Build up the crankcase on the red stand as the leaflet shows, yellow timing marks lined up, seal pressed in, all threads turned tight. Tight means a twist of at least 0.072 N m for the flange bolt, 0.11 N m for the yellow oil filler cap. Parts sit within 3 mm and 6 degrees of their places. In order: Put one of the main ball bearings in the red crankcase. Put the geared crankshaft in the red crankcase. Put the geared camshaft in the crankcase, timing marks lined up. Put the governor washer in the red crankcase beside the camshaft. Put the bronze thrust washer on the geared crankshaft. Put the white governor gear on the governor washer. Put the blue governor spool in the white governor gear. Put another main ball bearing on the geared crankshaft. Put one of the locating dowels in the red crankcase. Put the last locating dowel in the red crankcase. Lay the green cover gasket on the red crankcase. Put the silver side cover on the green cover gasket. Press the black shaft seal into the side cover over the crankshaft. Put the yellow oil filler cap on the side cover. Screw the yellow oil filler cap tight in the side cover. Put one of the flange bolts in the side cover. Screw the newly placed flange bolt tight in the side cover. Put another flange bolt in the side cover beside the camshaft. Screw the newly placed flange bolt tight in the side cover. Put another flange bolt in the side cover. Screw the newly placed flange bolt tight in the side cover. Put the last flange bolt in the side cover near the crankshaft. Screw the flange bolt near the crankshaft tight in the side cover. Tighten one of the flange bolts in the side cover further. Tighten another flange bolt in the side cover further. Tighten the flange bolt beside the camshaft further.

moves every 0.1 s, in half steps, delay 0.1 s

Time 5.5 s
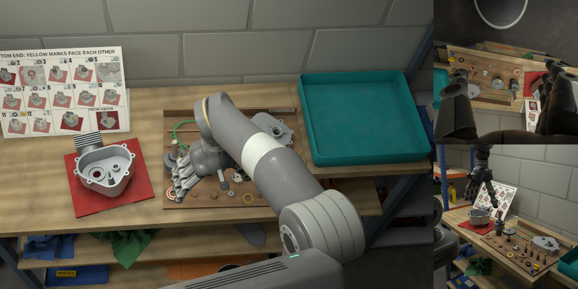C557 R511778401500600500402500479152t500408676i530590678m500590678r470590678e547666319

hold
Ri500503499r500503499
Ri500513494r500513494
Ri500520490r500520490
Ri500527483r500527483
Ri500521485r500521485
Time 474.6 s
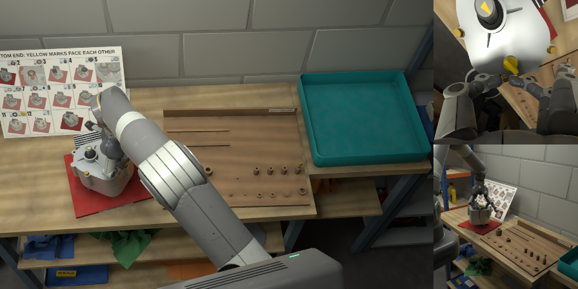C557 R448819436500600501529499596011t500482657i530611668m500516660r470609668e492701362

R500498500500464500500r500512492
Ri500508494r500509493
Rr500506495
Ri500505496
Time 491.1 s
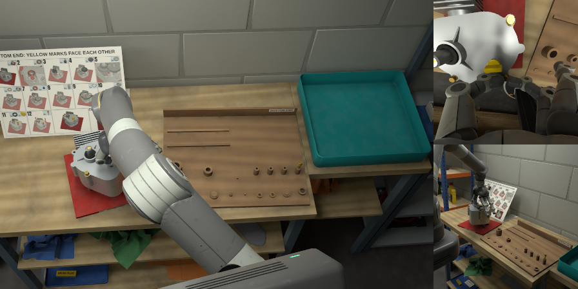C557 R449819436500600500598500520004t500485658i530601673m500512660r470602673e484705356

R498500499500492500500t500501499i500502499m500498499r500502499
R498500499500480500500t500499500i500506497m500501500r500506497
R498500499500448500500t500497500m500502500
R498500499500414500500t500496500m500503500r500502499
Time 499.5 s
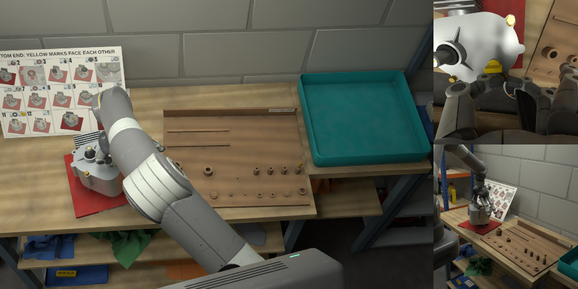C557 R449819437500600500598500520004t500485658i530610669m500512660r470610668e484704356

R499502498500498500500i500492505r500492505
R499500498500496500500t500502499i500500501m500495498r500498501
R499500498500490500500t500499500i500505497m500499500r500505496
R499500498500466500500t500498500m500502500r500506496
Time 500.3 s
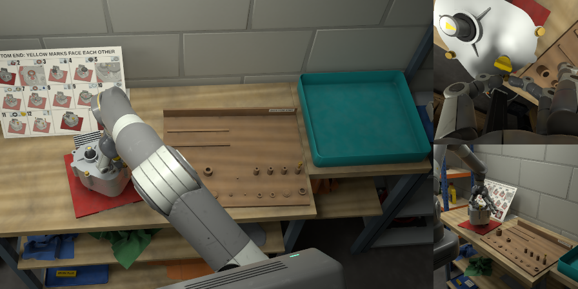C557 R448819436500600501564500577010t500482658i530609669m500515660r470610668e489702360

R500500500500400500500i500507495m500501500r500507495
R500500500500424500500i500511492r500510492
R500500500500464500500i500512491r500511492
Ri500508493r500508494
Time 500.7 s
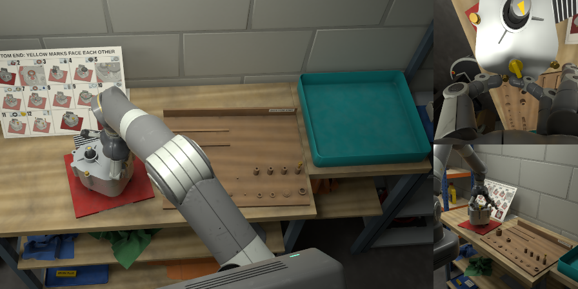C557 R448819436500600501514499599011t500482657i530619662m500516660r470620661e494700364

Ri500505496r500505496
Ri500503497
Rt500505501m500495500
R502500501
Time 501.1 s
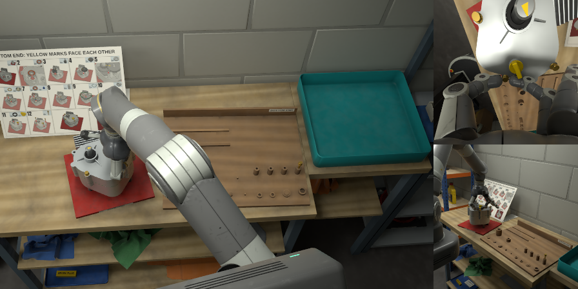C557 R448820436500600501514499599010t500482658i530622660m500515660r470623659e494700364

R502500501500502500500t500505500m500495500
R502498501500506500500t500500499m500499499
R502500501500530500500t500501498i500502498m500496497r500501499
R502502501500568500500t500502498i500499500m500495497r500498502e476510483
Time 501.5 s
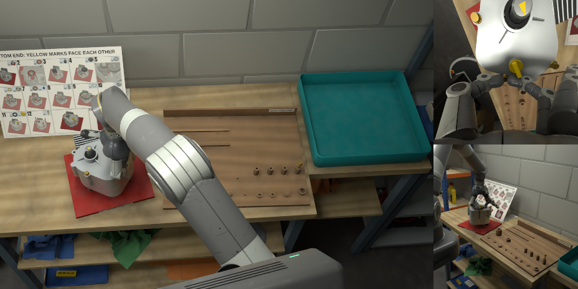C557 R448819436500600501524499597004t500484658i530621660m500512660r470623659e493700363

R500502500500594500500i500498502r500496503
R498500499500602500500t500503498i500498502r500496503
R499500498500604500500i500498501m500495498r500496503
R499502498500602500500t500504498i500497502m500494497r500498502
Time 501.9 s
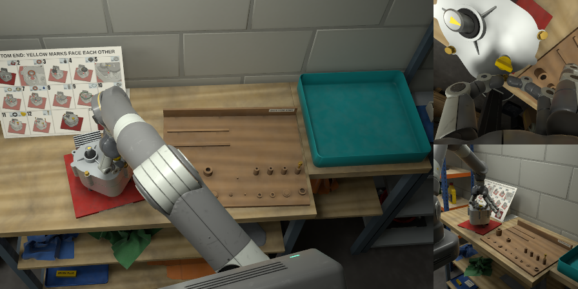C557 R449819437500600500585500553004t500485657i530616664m500512660r470614666e487703358

R499502498500578500500i500495504m500493497r500499501
R498500499500536500500t500505498i500492505m500492497r500498501
Ri500492505m500492496r500497502
R498502499r500497502
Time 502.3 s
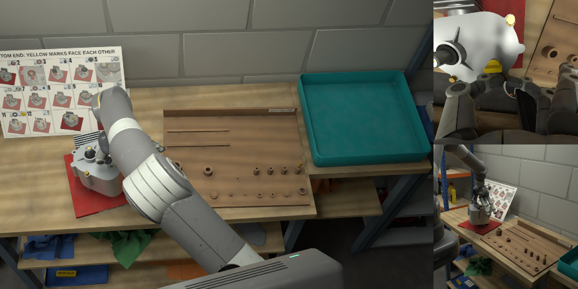C557 R449819436500600500598500520004t500485658i530608670m500512660r470611668e484705356

Ri500493504r500495503
R498502499500496500500t500502499i500497502m500495498r500498501
R498500499500490500500t500499500i500502499m500499500r500502499
R498500499500466500500t500498500m500501500
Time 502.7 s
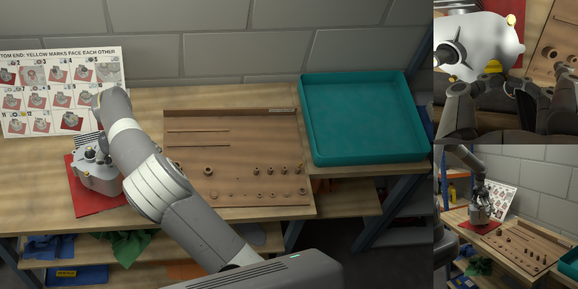C557 R449819436500600500597500523004t500485658i530604672m500512660r470609670e484704356

R498500499500428500500t500497500m500503500
R500502500500404500500t500496500m500503500
R499500502500400500500
R499500502500400500500
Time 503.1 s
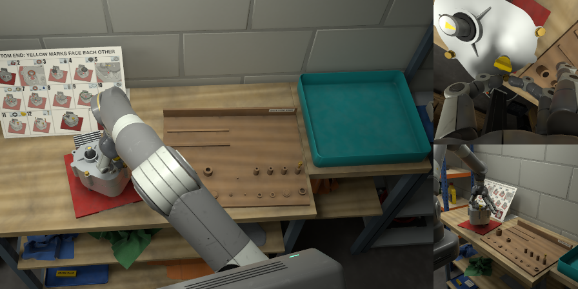C557 R448819436500600501564499577011t500482658i530607670m500516660r470611668e489702360

R500500500500400500500i500509494r500505496
R500500500500422500500i500513491
R500498500500464500500i500512491r500505496
Ri500508493r500513489
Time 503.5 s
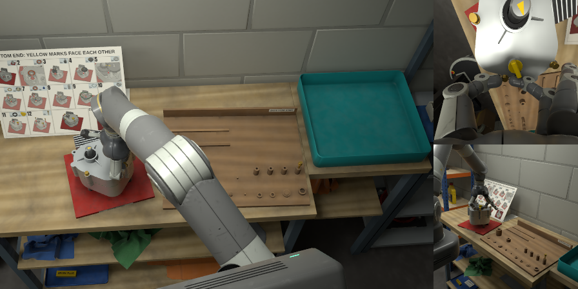C557 R448819437500600501514499599012t500481658i530619662m500516660r470612667e494700364

Ri500505495
Ri500504496
Rt500505501m500495500
R502500501500498500500r500504496
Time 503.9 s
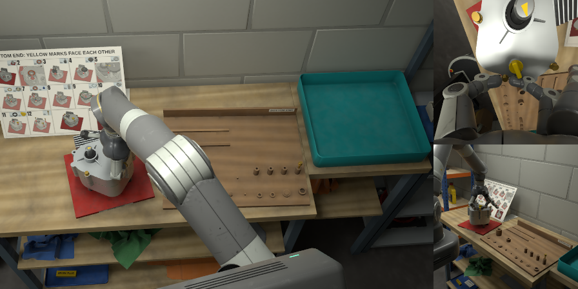C557 R448819436500600501514499599010t500482658i530624657m500515660r470621660e494700364

R502500501500500500500t500505500m500495500
R500500500500506500500t500500499m500494500
R500502500500530500500t500501498i500500501m500497498r500504497
R501502498498568499500t500503497i500496504m500495496r500501499
